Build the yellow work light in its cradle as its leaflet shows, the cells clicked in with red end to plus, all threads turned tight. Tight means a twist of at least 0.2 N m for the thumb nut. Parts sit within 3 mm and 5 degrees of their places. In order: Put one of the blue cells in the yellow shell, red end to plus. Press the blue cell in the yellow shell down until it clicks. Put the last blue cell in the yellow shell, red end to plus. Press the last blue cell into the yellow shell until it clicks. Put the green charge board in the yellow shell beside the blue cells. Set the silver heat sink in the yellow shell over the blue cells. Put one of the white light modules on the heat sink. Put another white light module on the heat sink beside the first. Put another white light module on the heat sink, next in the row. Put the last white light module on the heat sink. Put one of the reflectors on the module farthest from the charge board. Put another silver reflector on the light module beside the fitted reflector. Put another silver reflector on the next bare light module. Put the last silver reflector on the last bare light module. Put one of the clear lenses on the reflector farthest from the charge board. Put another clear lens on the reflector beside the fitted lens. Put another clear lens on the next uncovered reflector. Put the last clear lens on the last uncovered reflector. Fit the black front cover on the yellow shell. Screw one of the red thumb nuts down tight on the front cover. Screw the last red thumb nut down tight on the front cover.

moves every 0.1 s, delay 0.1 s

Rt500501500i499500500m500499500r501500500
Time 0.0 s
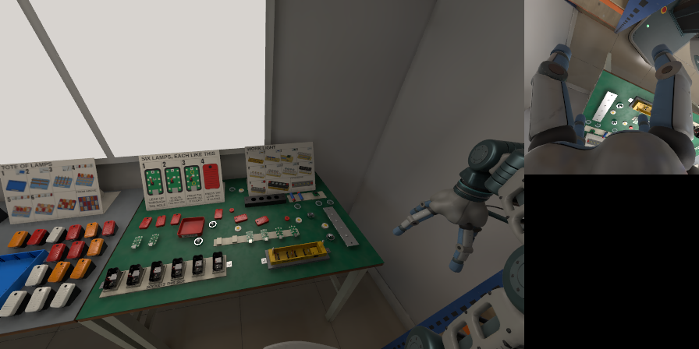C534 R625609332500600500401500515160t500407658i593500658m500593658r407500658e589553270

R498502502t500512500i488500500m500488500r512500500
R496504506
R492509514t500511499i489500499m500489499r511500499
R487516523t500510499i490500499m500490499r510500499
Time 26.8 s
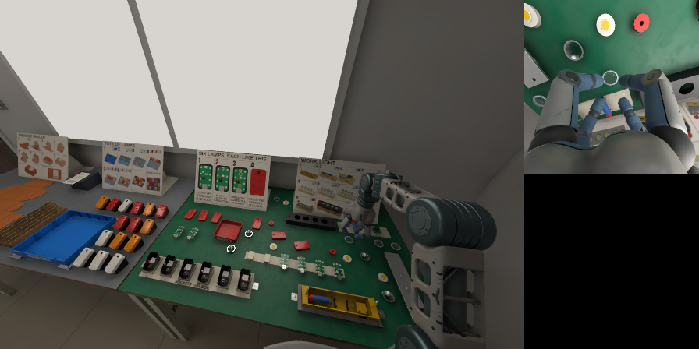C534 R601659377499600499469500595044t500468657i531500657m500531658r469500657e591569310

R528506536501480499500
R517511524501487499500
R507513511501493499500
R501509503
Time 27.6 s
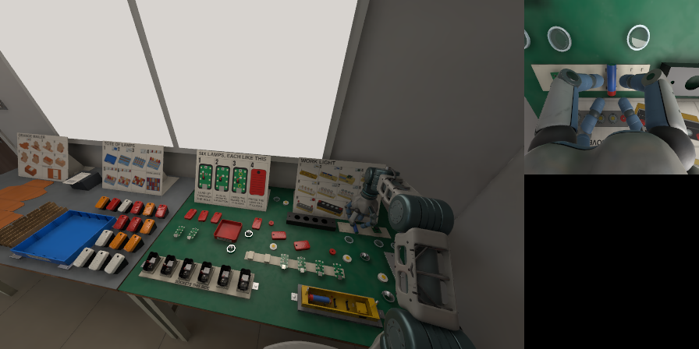C534 R613664392500600500442500581044t500468657i531500657m500531658r469500657e595581325

hold
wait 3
R500503500
R500507500
R500512500
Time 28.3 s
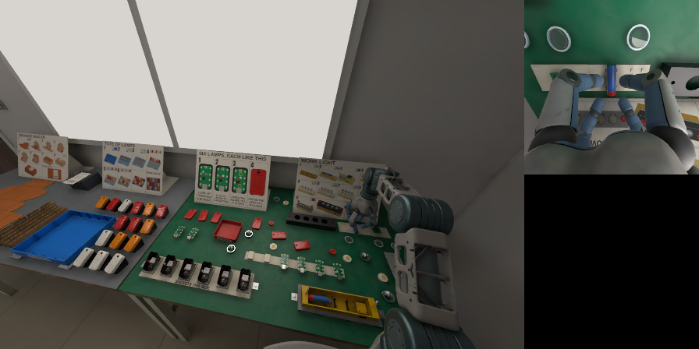C534 R613665392500600500442500581044t500468657i531500657m500531658r469500657e595581325

R500515500501499500500
R500513500
R500508500500500500500
R500504500
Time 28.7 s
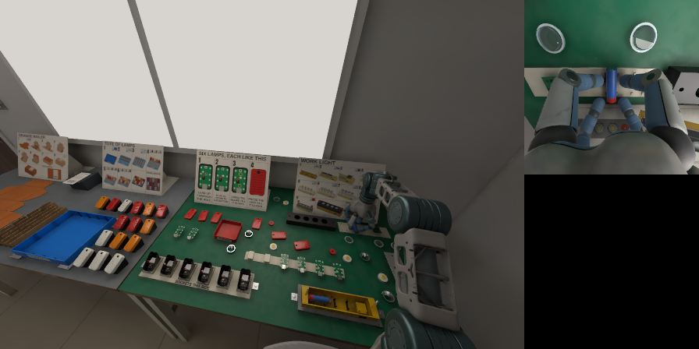C534 R613671392500600500441500581044t500468657i531500657m500531658r469500657e595582325

hold
R500500500
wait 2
Rt500505500i496500500m500495500r504500500
hold
Rt500505500i496500500m500495500r504500500
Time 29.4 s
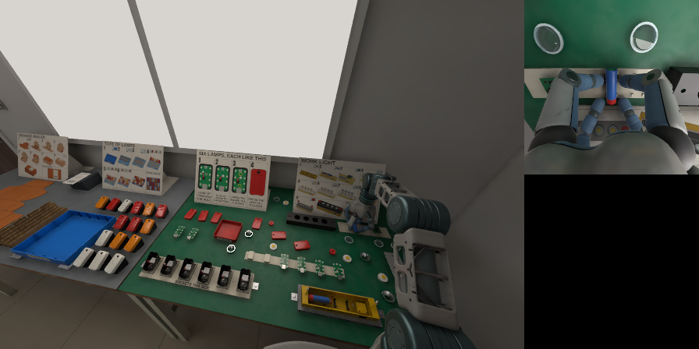C534 R613671392500600500442500581042t500469657i531500657m500530658r469500657e595583326

Rt500505500i496500500m500495500r505500500
Rt500505500i496500500m500495500
Rt500505500i496500500m500495500r504500500
Rt500499500i496500500m500499500r505500500
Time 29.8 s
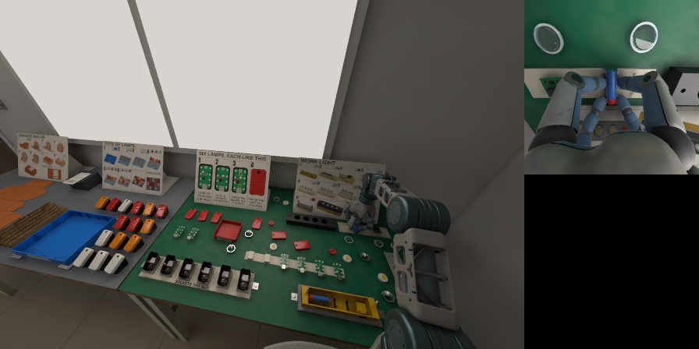C534 R613671392500600500442500581030t500476658i525500657m500524658r475500657e595583326

Rt500502499i499500500m500498499r501500500
Rt500505498i495500498m500493497r505500498
Rt500508497i492500496m500489495r509500496
Rr509500496
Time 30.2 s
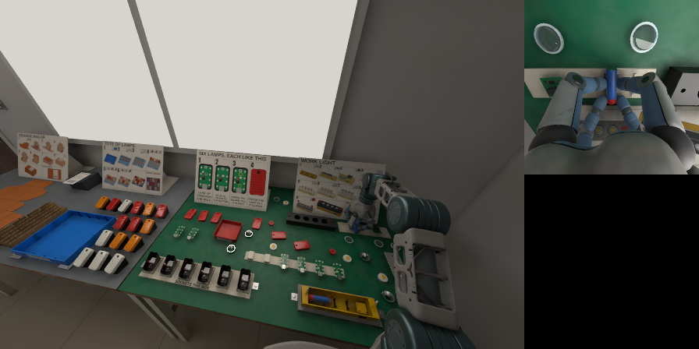C534 R613671392500600500442500581028t500477657i524500657m500523658r476500658e595583326

hold
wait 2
R500498500
R500496500
R500492500e501501497
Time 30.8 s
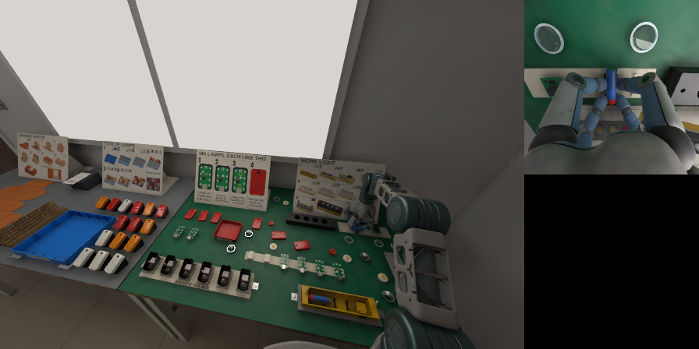C534 R613671392500600500442500581026t500477657i523500657m500522657r477500657e595583326

R500490500
R500489500
R500490500
R500494500
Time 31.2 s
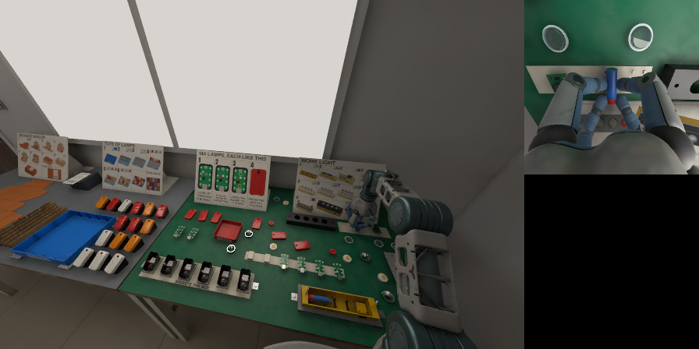C534 R613667392500600500442500581026t500477657i523500657m500522657r477500657e595582325

hold
hold
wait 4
R500498500
R500495500
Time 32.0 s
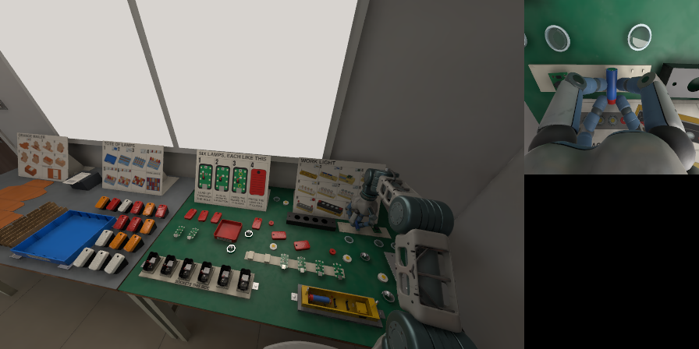C534 R613666392500600500442500581026t500477657i523500657m500522657r477500657e595582324

R500490500
R499486498500499500500
R493481489500493500500
R486479478500487500500
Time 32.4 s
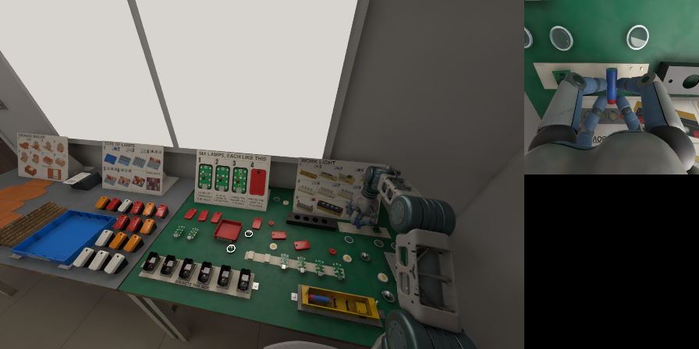C534 R613662392500600500441500581026t500477657i523500657m500522657r477500657e595580324

R479485465500481500500
R475493457500477500500
R472498453499475500500
R472498453499474501500
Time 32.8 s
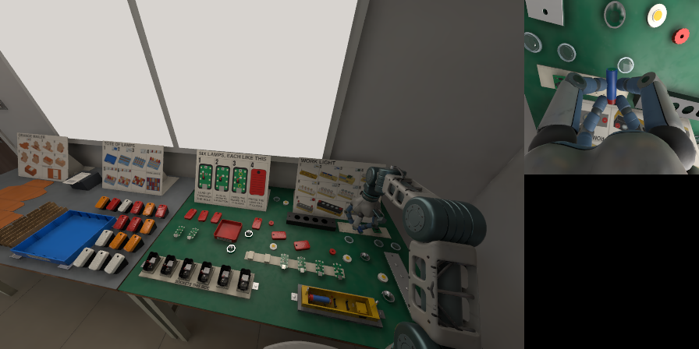C534 R605656378500600501422500563026t500477657i523500657m500522657r477500657e592570310

R471498453499474501500
R472498453499475500500
R471498453499475500500
R471498453499474501500
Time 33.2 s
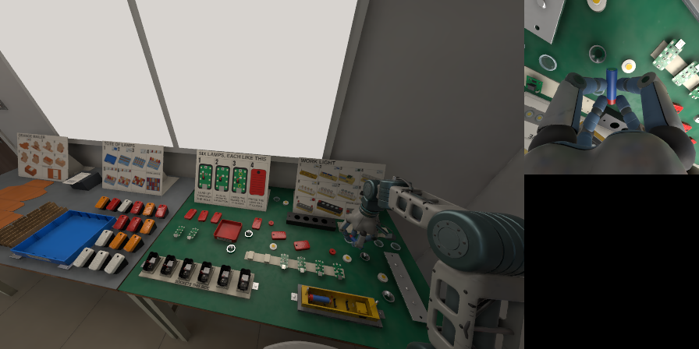C534 R593655358501600501405500530026t500477657i523500657m500522657r477500657e588561292

R472498453499474501500
R472498453499475500500
R471498453499475500500
R471498453499475501500
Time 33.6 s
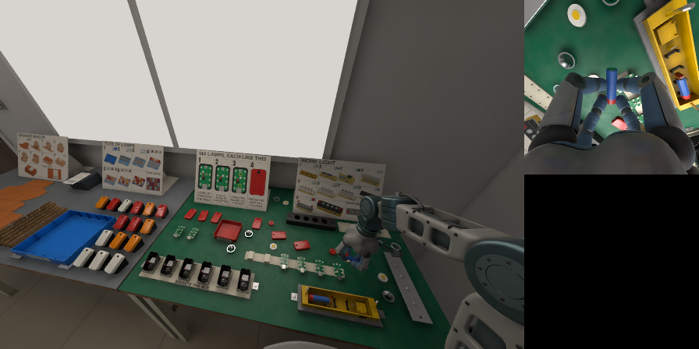C534 R581655338500600501400501492026t500477657i523500657m500522657r477500657e585555274

R472499453499474501500m500492497r509500496
R473500455499475500500e500497464
R476507461499478500500
R481514469499483500500
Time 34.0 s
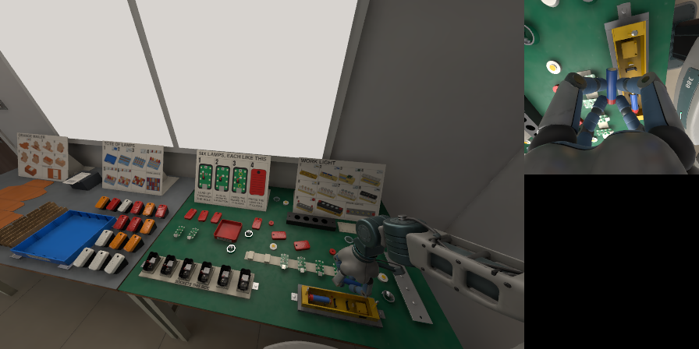C534 R569655318500600501410501456026t500477657i523500657m500523657r477500657e584553257

R489517484499490501500
R496514495
R499508499
hold
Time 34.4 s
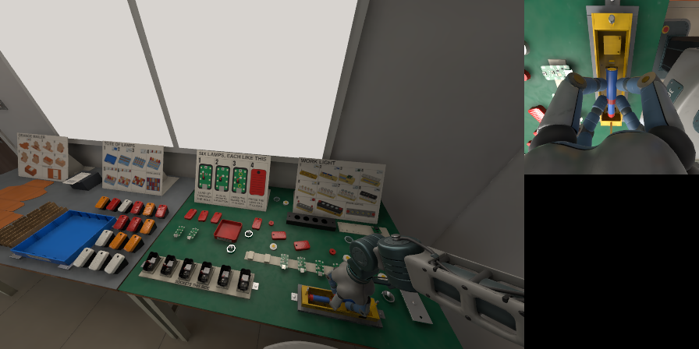C534 R564661310500600501419500442026t500478657i523500657m500523657r477500657e584553255

hold
hold
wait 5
R500503500
R500507501
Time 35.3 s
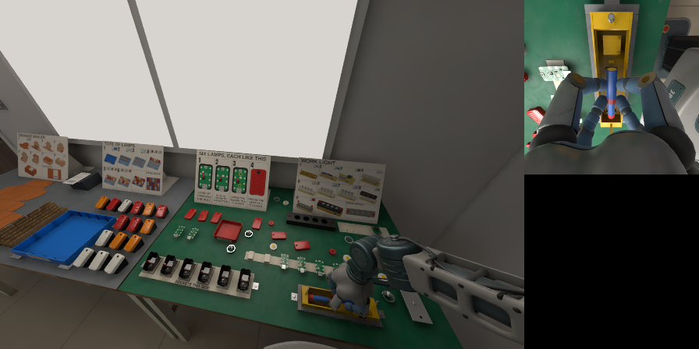C534 R564661310500600500418500442026t500478657i523500657m500523657r477500657e584553255

R500508501
R500507500
R500504500
R500502500
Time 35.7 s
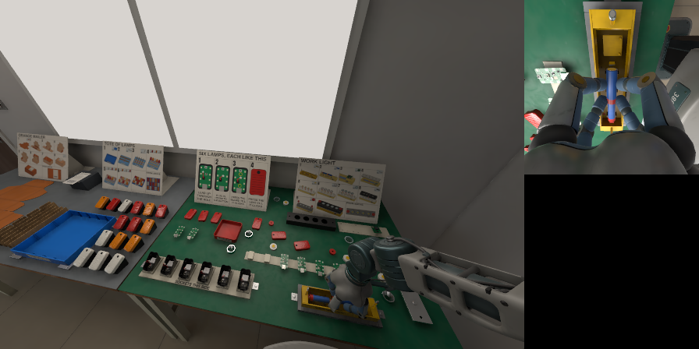C534 R564664310500600500418500442026t500478657i523500657m500523657r477500657e583553258

hold
hold
Rt500503499i496500498m500496498r504500498
R500500500t500500501i501500500m500501500r500500501
Rt500498500i502500500m500502500r498500500
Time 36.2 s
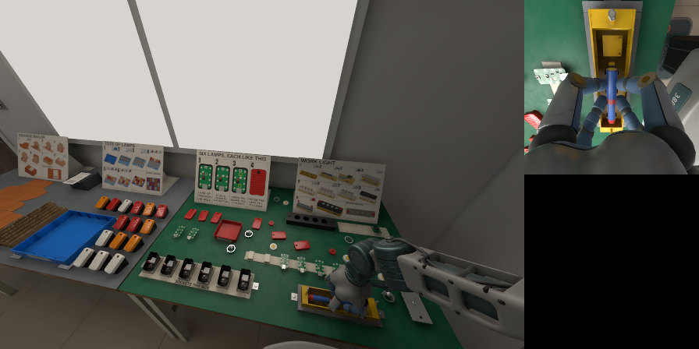C534 R564665310500600500418500442026t500478657i523500657m500523657r477500657e583553258

Rt500497500i502500500m500502500r498500500
Ri502500500m500502500
Rr498500500
R501498500
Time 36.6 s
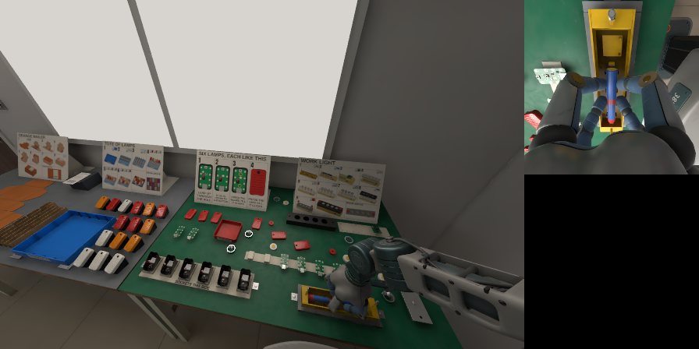C534 R564665310500600500418500442029t500476657i524500656m500524657r476500657e583553258

R502494500i502500501m500502501
R503492499r498500500
R506493499t500499500m500502500r499500500
R506495499m500501500
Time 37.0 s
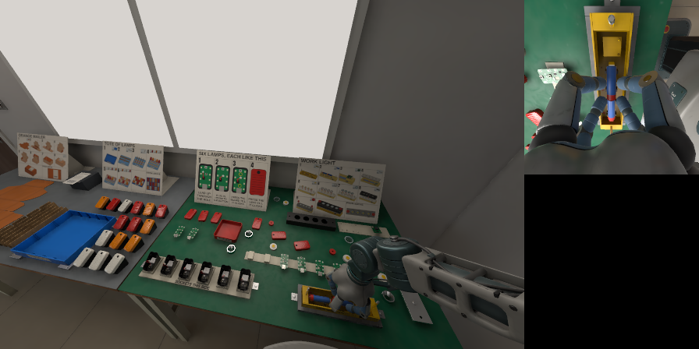C534 R565662310500600500418500442032t500475657i526500657m500525658r474500657e584553256

hold
hold
hold
Rt500511500i489500500m500488500r511500500
R500501500
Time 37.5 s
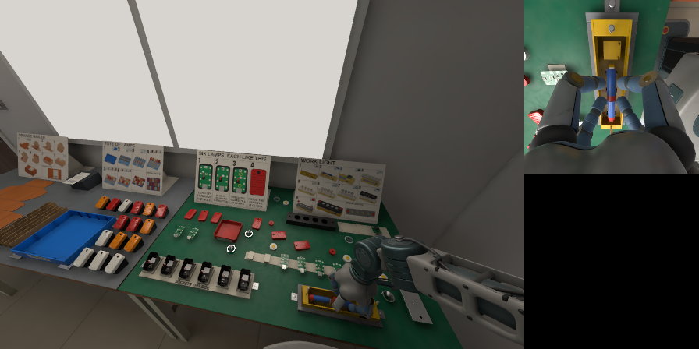C534 R566661309500600500418500442033t500474657i526500657m500526657r474500657e584553255

Rt500512500i488500500m500488500r511500500
R500501500t500502499i497500499m500497499r502500499
R500501500t500505498i493500497m500492496r507500497
R500502500t500501500i499500500m500498500r501500500
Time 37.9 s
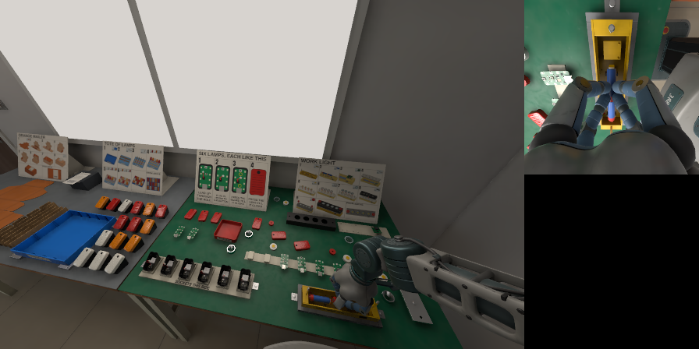C534 R566662309500600500418500442010t500486657i515500657m500514658r484500657e584553255

Rt500504499i495500498m500494498r505500498
R501501500t500504498i493500497m500493497r506500497
R501502500t500505498r507500497
R500502500t500501500i497500499m500498499r502500500
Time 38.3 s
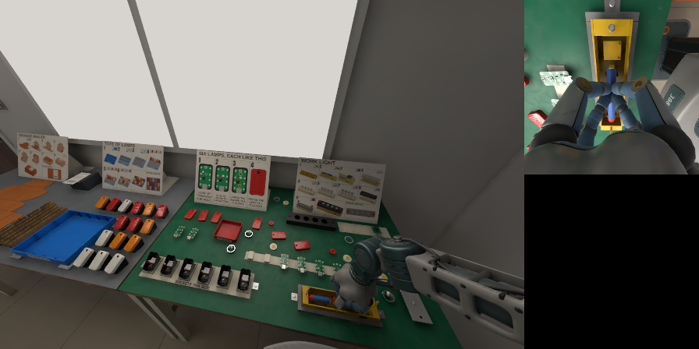C534 R566662309500600500418500442003t500488656i512500656m500511656r487500655e584553255

R500502500t500499502i500500502m500502502r500500503
R500503500t500499500i499500500m500499500r500500501
R500504500t500502499i497500499m500497499r502500499
R500505500t500501500i499500500m500501501r501500500
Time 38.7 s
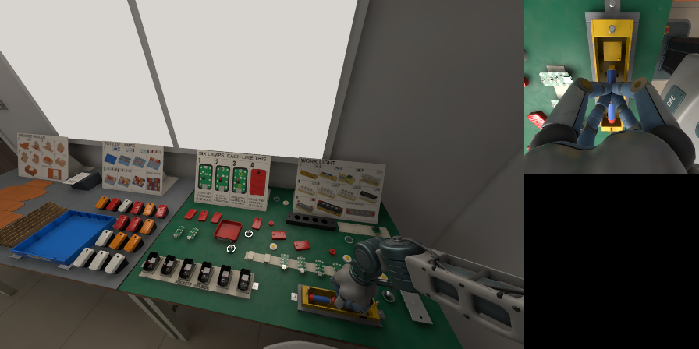C534 R566663309500600500418500442005t500488657i513500657m500511656r487500657e584553256

R500506500t500500501
R500507500r501500501
R500509500m500502502
R500510500
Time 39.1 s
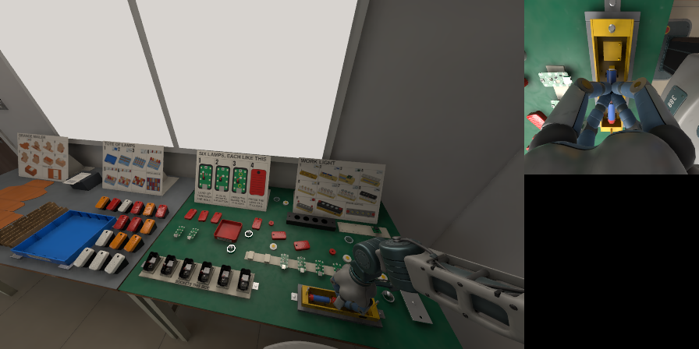C534 R566663310499600501418500442005t500487658i513500658m500511656r487500657e584553256

R500509500
R500505500r502500500
Rm500501501r501500499
hold
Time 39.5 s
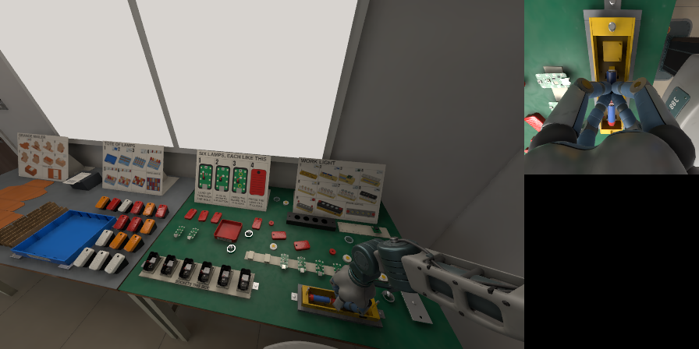C534 R566665310499600500418500442006t500487658i513500658m500512658r487500658e584553258

Rt500501499r502500499
Ri498500499r501500499
hold
R501504500t500495499i504500499m500508501r494500499
R501499500t500481499i518500499m500522501r483500500
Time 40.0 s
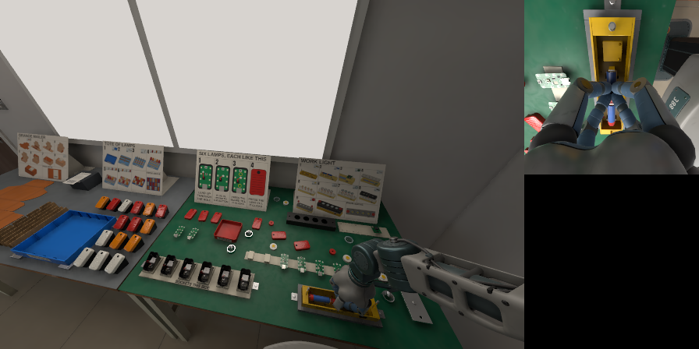C534 R566665310499600500418500442006t500487657i513500658m500512657r487500658e584553258

R501492500i521500499m500525500
R501477501t500488500i514500500m500515499
R502467503t500496501i505500500m500505499
R508466509t500500501i499500501m500498500
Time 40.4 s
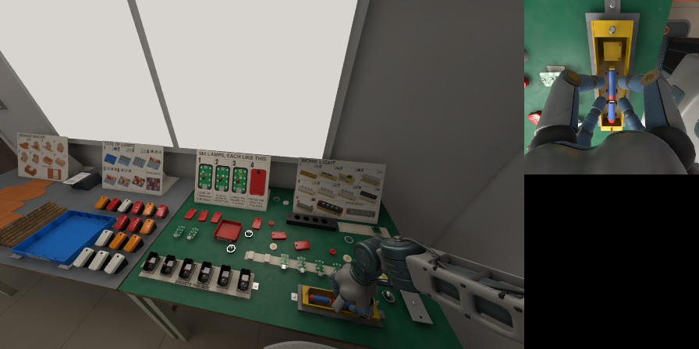C534 R566661309500600500418500442044t500470657i530500657m500533658r472500658e585553254

R514470515t500501501m500497500
R513480515t500501500m500497500
R509489511
R505496505
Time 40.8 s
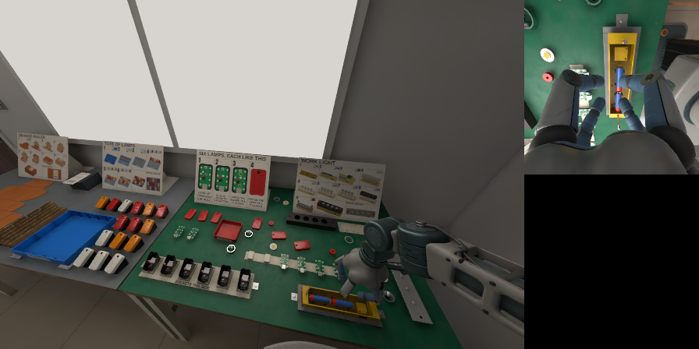C534 R571648314499600501418500442042t500470658i530500658m500531657r470500658e586552250

R502499502
hold
hold
hold
Rt500497501i505500502m500503501r495500502
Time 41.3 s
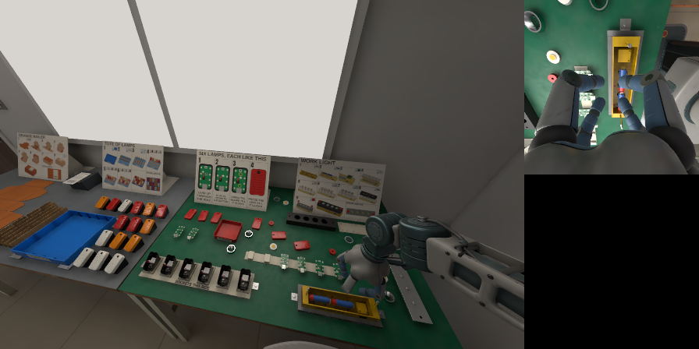C534 R572647316500600500418500442040t500470657i529500658m500530657r470500658e586552251

Rt500482505i520500504m500518505r480500504
Rt500462506i564500499m500541506r437500499
Rt500448501i576500489m500552501r425500489
Rt500454495i567500482m500548495r433500482
Rr461500482
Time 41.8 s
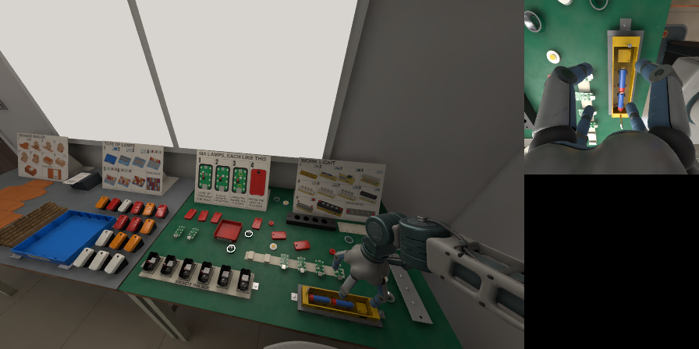C534 R572647316500600500418500442109t500435664i579500661m500563664r421500661e586552251

Rt500488496r481500488
Ri510500492r489500491
Ri507500494r493500494
R501500501t500512500i507500494m500488500r495500495
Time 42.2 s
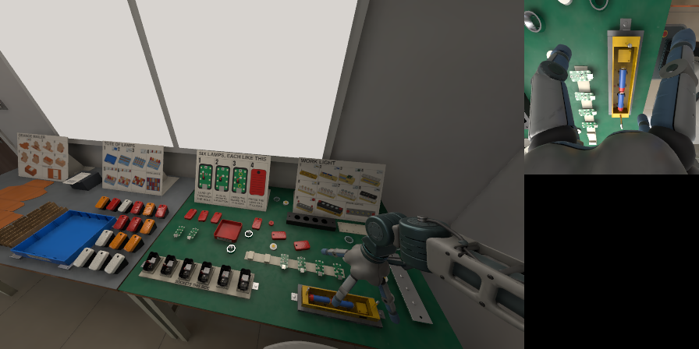C534 R572647316500600500418500442160t500407658i617500644m500592657r381500643e586552251

R503500503500502500500r497500497
R504501504500504500500t500511500m500488500
R504501505500505500500t500510500m500489500
R505501506500506500500t500511500m500489500
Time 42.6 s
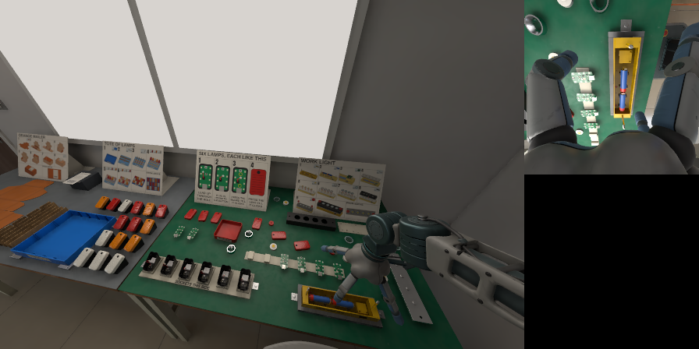C534 R573648317500600500417500444143t500419658i623500639m500581658r376500638e586552252

R507502508500508500500t500511500m500489500
R510502511500509500500t500510500m500489500
R512502513500511499500t500511500m500489500
R512502513500512499500t500511500m500489500
